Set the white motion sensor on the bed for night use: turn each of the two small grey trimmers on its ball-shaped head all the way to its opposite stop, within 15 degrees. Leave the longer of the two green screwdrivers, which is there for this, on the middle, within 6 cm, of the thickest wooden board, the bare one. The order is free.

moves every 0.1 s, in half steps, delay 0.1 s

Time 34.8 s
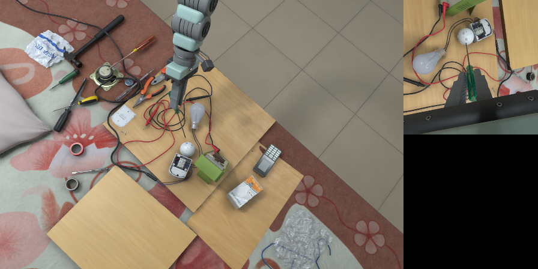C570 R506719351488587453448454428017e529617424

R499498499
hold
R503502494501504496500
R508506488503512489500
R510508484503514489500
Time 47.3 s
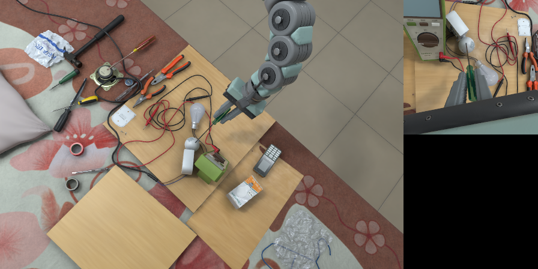C570 R540719342459591491420469551017e556626395

hold
hold
hold
hold
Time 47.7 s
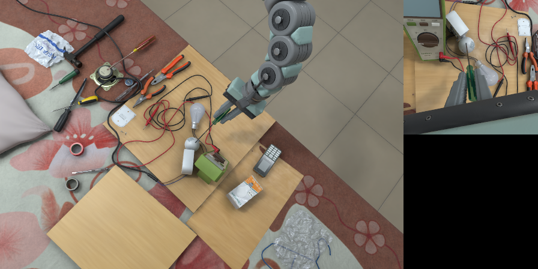C570 R540719342459591491420469551017e556626395

R494488497501498499500
R490474493503494497500
R476468485507488496500
R465470475510482493500e454490487
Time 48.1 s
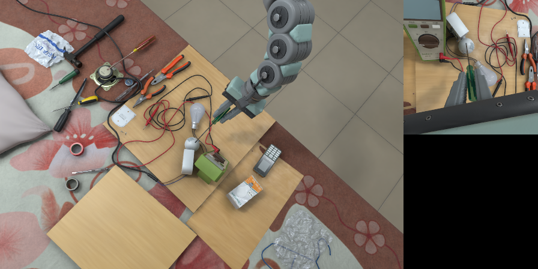C570 R539717341460591491419469550017e554625396

R457476470511478488500
R457484476511476488500
R458490474510476490500
R464496474508478491500
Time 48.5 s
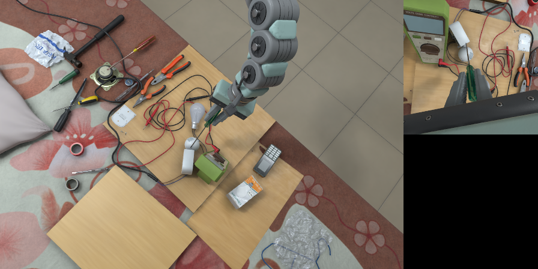C570 R532712337467594493411472537017e543623392

R470502479507482493500
R476506485506486494500
R487504490
Re487496493
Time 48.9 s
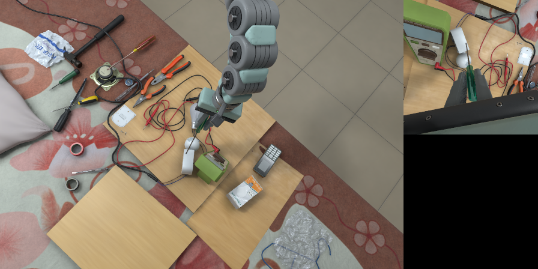C570 R524712332474597494405476520017e533621387

hold
hold
hold
R503510497
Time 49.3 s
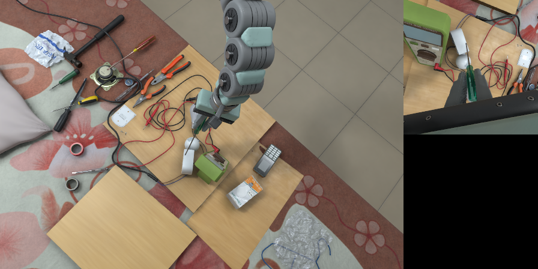C570 R524712331475597494405477520017e531621386

R504522496
R506522497
R501516501
hold
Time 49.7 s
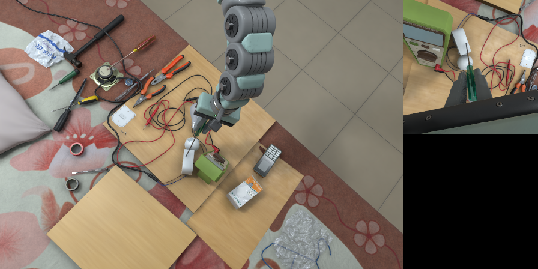C570 R524715330475597494405476520017e532622385

R504506504
hold
hold
R497504503
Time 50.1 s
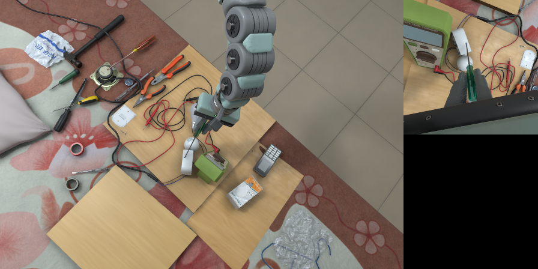C570 R524716330474596493405475520017e533622385

R490502502
R487502502
R486504503503500497500
R483506503
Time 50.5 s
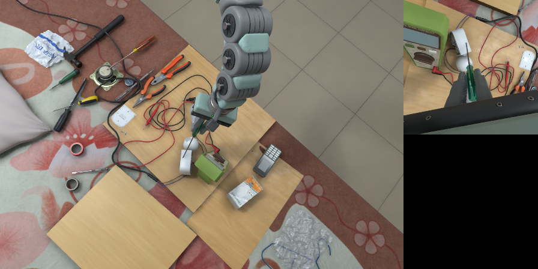C570 R522715330474596493405476520017e531622385

R483506503e480496495
R486508503e474494492
R487508502e476494491
R489508503e481496493
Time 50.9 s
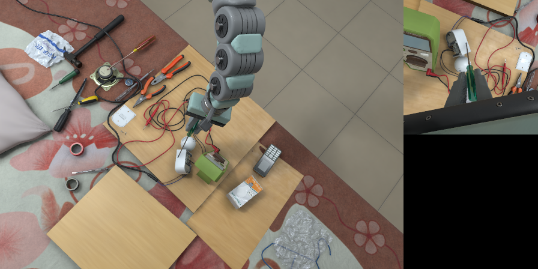C570 R518716331474596493405476520017e528621385

R489508503
R486508503
R486508503
R487510502
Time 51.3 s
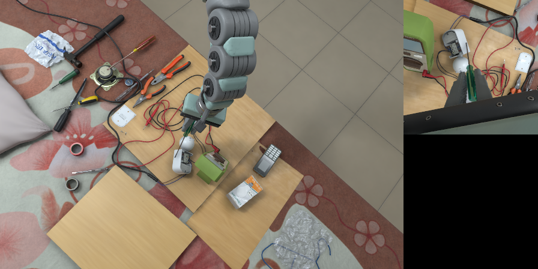C570 R515718331475597494405477520017e525621384

R487510502
R489508500
R489508500
R489506500
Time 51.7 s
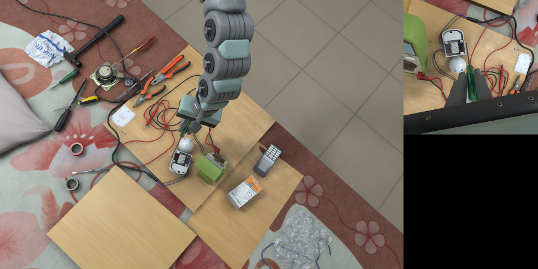C570 R513720331475597494405477520017e524621383

R487502499
R486500500
R484500502
R483498503
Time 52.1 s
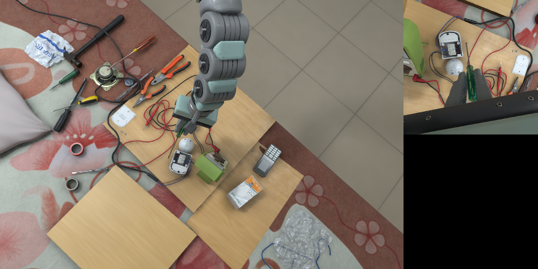C570 R510721331475597494405477520017e522621383

R483490503e479486502
R489472509499500501500e471474511
R498456517496500504500e477470527
R516456532492502506500
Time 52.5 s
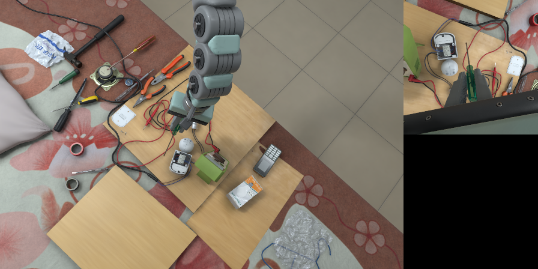C570 R507716333474596494405476520017e518618384

R532466545489502509500
R544482556486502512500
R545494554485502510500
R541504544486502509500
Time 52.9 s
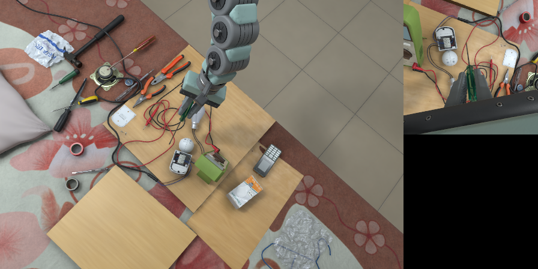C570 R513711341469594487407472523017e521615397

R530512535490502507500
R522514521
R513510510499500501500
R507504501
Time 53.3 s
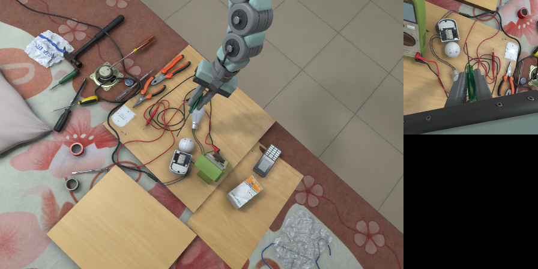C570 R520713349464591480409469526017e529618408

hold
hold
hold
R516502501500504500500e524506504
R533504501500508500500
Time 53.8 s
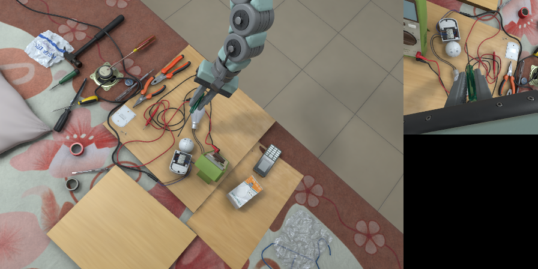C570 R520713349464591480409469526017e530619408

R550510500500514500500
R555514500500518500500
R557516499500522500500
R551516493500522500500
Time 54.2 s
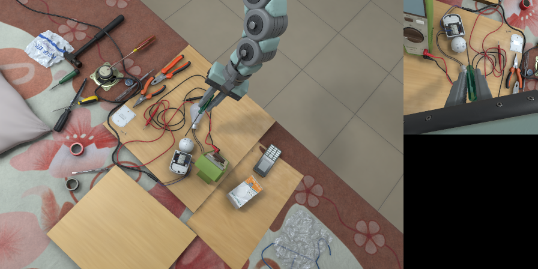C570 R528714349462591483411469533017e541622408

R537520491500518500500
R524522495500514500500
R511512494500508500500
hold
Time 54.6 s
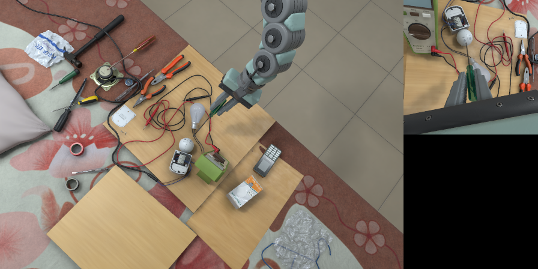C570 R537719348459591488417469546017e552625402

hold
hold
hold
hold
R496504496
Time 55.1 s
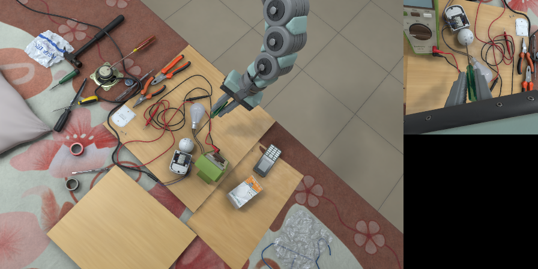C570 R538719347459591489417469547017e553625401

R488508492
R487510490
R491510495
R496508496
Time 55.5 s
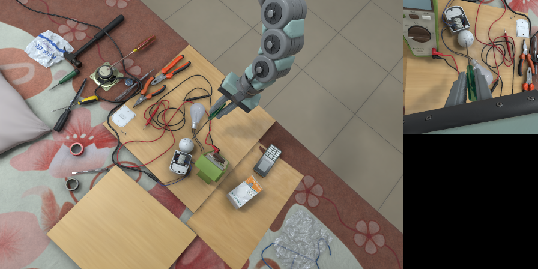C570 R536721346459591489417469547017e552626400

R497504497
R499502499
R500502500
hold
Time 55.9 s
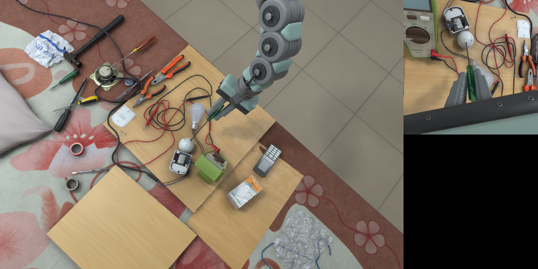C570 R535722345459591489417469547017e551627399

R499502501
hold
R500502503
hold
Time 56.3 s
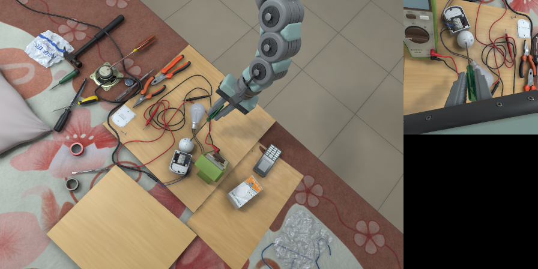C570 R535723346459591489417469547017e551627399

hold
R500500500501502499500
hold
hold
